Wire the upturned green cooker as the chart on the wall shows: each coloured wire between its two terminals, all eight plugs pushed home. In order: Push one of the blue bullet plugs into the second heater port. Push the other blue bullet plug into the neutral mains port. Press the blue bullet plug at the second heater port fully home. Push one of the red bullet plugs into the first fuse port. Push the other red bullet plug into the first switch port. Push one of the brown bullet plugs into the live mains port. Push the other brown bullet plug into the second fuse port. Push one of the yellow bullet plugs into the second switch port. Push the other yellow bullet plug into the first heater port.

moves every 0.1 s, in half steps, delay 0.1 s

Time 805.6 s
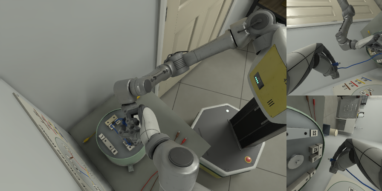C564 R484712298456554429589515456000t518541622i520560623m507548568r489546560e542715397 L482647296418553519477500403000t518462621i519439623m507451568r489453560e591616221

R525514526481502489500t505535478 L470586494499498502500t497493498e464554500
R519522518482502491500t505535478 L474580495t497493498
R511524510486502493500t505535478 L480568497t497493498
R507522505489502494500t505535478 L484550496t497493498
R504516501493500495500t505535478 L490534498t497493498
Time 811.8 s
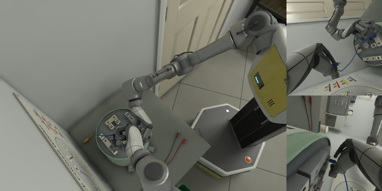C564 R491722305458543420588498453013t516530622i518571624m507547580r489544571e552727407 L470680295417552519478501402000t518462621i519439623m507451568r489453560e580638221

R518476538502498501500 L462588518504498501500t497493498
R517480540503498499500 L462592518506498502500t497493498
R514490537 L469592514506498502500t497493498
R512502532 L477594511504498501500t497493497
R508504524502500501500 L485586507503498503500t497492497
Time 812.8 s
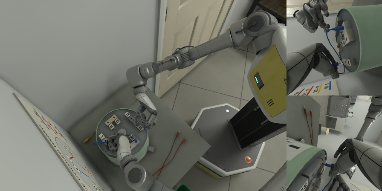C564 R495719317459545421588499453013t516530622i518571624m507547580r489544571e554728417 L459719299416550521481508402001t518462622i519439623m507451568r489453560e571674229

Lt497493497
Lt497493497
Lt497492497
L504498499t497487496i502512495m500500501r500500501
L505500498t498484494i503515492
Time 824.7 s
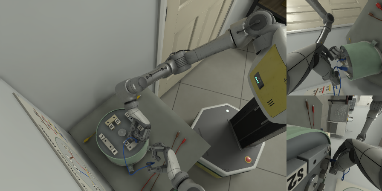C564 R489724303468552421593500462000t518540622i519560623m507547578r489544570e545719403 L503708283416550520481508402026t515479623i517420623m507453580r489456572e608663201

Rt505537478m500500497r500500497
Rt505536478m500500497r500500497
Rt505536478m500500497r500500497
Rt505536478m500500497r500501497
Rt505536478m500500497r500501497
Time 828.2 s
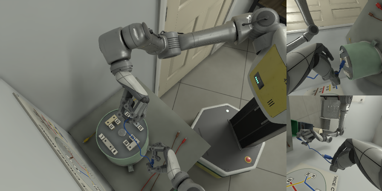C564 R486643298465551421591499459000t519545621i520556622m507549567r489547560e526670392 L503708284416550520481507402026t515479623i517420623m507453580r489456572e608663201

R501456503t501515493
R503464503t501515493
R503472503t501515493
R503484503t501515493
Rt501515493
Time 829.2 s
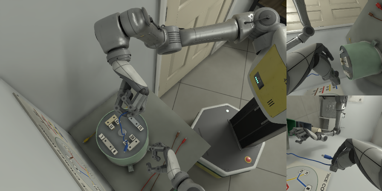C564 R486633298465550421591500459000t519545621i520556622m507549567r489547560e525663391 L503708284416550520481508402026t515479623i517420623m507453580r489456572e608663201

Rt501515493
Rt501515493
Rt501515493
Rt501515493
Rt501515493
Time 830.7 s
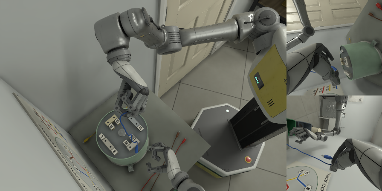C564 R486633298465550421591500459000t519545621i520556622m507549567r489547560e525663391 L503708284416550520481508402026t515479623i517420623m507453580r489456572e608663201

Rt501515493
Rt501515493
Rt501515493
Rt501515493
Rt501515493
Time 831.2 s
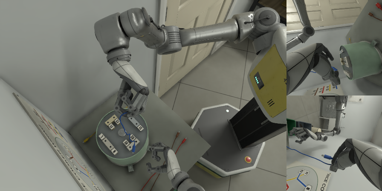C564 R486633298465550421591500459000t519545621i520556622m507549567r489547560e525663391 L503708284416550520481508402026t515479623i517420623m507453580r489456572e608663201

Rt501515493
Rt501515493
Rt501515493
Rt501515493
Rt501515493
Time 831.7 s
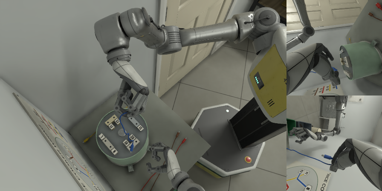C564 R486633298465550421591500459000t519545621i520556622m507549567r489547560e525663391 L503708284416550520481508402026t515479623i517420623m507453580r489456572e608663201

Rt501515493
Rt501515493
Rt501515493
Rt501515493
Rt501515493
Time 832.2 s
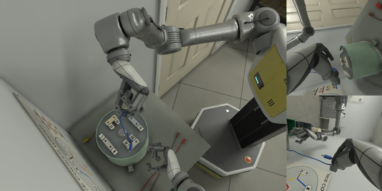C564 R486633298465550421591500459000t519545621i520556622m507549567r489547560e525663391 L503708284416550520481508402026t515479623i517420623m507453580r489456572e608663201

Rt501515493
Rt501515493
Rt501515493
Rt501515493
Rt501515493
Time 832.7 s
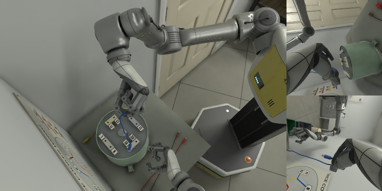C564 R486633298465550421591500459000t519545621i520556622m507549567r489547560e525663391 L503708284416550520481508402026t515479623i517420623m507453580r489456572e608663201

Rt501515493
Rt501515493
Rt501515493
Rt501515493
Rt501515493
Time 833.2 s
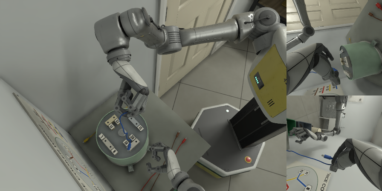C564 R486633298465550421591500459000t519545621i520556622m507549567r489547560e525663391 L503708284416550520481508402026t515479623i517420623m507453580r489456572e608663201

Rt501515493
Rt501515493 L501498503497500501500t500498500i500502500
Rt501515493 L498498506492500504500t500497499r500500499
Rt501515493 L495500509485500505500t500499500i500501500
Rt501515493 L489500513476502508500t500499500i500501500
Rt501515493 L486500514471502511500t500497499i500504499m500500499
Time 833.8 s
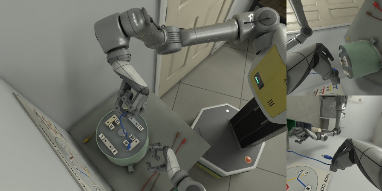C564 R486633298465550421591500459000t519545621i520556622m507549567r489547560e525663391 L502709284414549517480499402024t515477622i517421623m507453580r489456571e605659202

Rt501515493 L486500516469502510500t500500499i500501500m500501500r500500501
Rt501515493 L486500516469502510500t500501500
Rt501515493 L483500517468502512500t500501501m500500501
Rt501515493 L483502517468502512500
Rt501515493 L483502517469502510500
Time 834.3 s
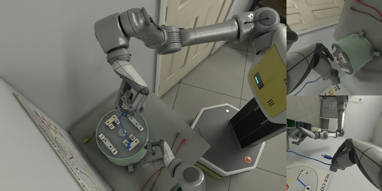C564 R486633298465550421591500459000t519545621i520556622m507549567r489547560e525663391 L497709288409542505480468407023t515477622i517422623m507453580r489456572e594643210

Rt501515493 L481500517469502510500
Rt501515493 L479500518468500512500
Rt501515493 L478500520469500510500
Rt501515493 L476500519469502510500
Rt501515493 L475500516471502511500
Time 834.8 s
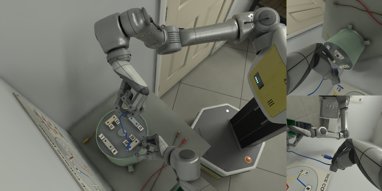C564 R486633298465550421591500459000t519545621i520556622m507549567r489547560e525663391 L490710292405532496484441421022t515476622i517422623m507453581r489456572e580627225

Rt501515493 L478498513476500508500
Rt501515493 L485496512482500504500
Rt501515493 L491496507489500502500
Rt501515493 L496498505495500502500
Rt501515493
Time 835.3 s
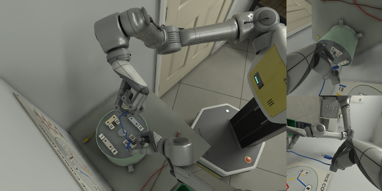C564 R486633298465550421591500459000t519545621i520556622m507549567r489547560e525663391 L485709294403525492487427433022t515476622i517422623m507453581r489456572e574619235

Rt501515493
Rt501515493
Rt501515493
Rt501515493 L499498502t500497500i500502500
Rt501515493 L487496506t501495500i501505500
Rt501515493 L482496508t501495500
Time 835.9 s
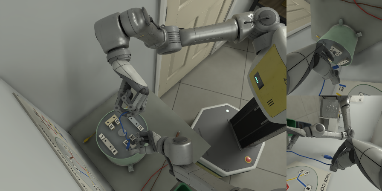C564 R486633298465550421591500459000t519545621i520556622m507549567r489547560e525663391 L484709294403524492487427433019t516474622i517424623m507453581r489456572e573620236

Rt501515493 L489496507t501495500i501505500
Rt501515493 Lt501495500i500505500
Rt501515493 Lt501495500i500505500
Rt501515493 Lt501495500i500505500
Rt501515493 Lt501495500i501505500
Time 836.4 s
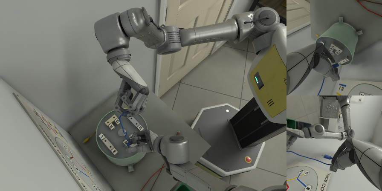C564 R486633298465550421591500459000t519545621i520556622m507549567r489547560e525663391 L482709295403524492487427433008t517466622i518432624m507453580r489456572e573620237

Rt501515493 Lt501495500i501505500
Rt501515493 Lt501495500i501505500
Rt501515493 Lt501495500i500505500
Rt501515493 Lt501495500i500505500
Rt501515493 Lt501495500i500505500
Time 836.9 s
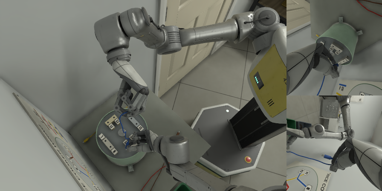C564 R486633298465550421591500459000t519545621i520556622m507549567r489547560e525663391 L482709295403524492487427433000t518460623i519438624m507453580r489456572e573620237

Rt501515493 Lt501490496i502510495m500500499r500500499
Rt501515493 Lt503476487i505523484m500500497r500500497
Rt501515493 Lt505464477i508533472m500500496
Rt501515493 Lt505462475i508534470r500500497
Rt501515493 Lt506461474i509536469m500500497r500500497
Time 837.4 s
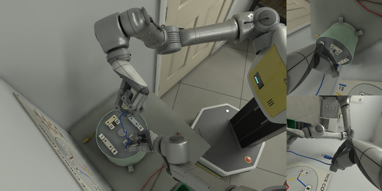C564 R486633298465550421591500459000t519545621i520556622m507549567r489547560e525663391 L482709295403524492487427433000t518458623i519437625m507453577r489456569e573620237

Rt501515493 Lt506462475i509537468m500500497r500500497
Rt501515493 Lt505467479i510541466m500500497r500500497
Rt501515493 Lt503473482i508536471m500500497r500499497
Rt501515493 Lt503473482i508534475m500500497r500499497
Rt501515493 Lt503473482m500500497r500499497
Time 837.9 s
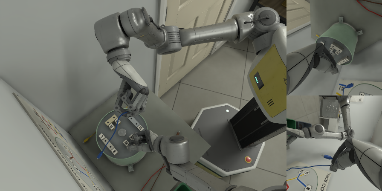C564 R486633298465550421591500459000t519545621i520556622m507549567r489547560e525663391 L482709295403524492487427433000t520448619i519439622m507453572r489455564e573620237

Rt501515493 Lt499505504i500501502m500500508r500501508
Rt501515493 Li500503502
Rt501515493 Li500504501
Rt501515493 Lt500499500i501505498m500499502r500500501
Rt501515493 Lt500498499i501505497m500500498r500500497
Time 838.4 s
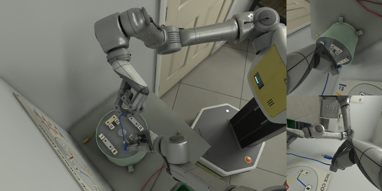C564 R486633298465550421591500459000t519545621i520556622m507549567r489547560e525663391 L482709295403524492487427433000t519453622i519440625m507453579r489456571e573620237

Rt501515493 Lt500498499m500500497
Rt501515493 Li501505497m500500497r500500497
Rt501515493 Lm500500497r500499497
Rt501515493
Rt501515493 Lm500500498
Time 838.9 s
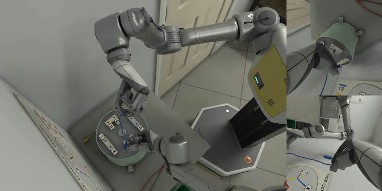C564 R486633298465550421591500459000t519545621i520556622m507549567r489547560e525663391 L482709295403524492487427433000t519453622i519441625m507453575r489455566e573620237

Rt501515493 Lt500499499i500504498
Rt501515493
Rt501515493
Rt501515493 Li501503498
Rt501515493
